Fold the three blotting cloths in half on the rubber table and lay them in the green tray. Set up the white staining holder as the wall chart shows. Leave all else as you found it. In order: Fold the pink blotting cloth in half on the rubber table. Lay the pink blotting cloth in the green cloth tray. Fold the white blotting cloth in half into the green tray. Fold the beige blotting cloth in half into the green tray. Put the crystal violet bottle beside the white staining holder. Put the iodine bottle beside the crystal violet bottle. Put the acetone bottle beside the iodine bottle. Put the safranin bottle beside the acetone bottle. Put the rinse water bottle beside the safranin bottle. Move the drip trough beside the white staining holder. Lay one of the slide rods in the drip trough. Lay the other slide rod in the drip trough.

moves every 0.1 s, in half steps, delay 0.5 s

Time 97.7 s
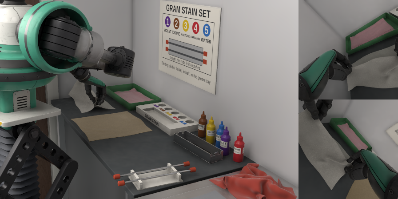C518 R441635651503600502571496570000t517548621i521561626m504551623r488551622l472553609e477572567 L421620690507600504426508433000t517452621i522442626m505446624r488449622l472447609e331596628

R501470496 L500482502
R499470496502496498500 L500480500
R501468494502494498500e511492494 L500480500
R501468494502494498500 L500480500502502498500
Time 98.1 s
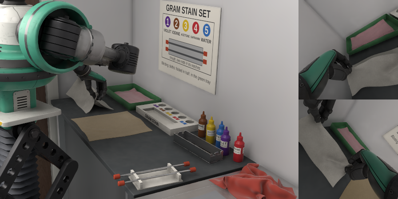C518 R442630650504600503567495574000t517548621i519561626m504552623r488551622l472553609e479569566 L421618690507600504426508433000t517452621i522442626m505446624r488449622l472447609e331595628

R501470494502496498500 L500480500
R499472496502496498500 L500484500
R500484498 L500490502
hold
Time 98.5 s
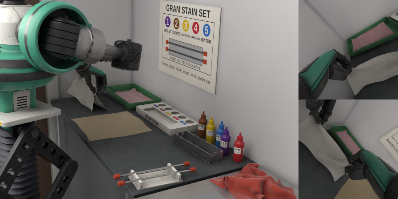C518 R442623649506600505564493576000t517548621i519561626m504552623r488551622l472553609e482566565 L421614690508600504426508433000t517452621i522442626m505446624r488449622l472447609e331594630

hold
hold
R500498498
hold
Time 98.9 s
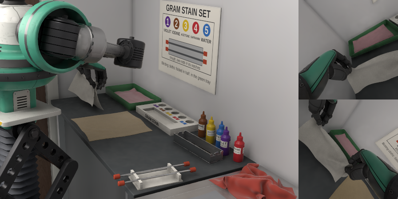C518 R442618648507600506562491578000t517548621i519561626m504552623r488551622l472553609e484564565 L421611690509600504425510434000t517452621i522442626m505446624r488449622l472447609e331593630

hold
hold
hold
hold
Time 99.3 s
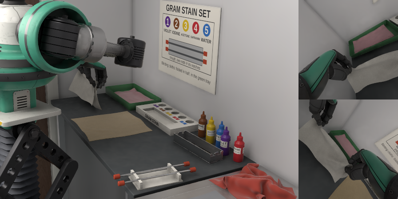C518 R442617648507600506561491578000t517548621i519561626m504552623r488551622l472553609e484564565 L421610691509600504425509434000t517453621i522442626m505446624r488449622l472447609e331593631

hold
hold
hold
hold
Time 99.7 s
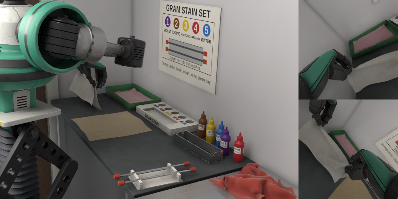C518 R442617648507600506561491578000t517548621i519561626m504552623r488551622l472553609e484564565 L421610691509600504425510434000t517452621i522442626m505446624r488449622l472447609e331593631

hold
hold
R491504495 L489502494
R482508490 L480506489
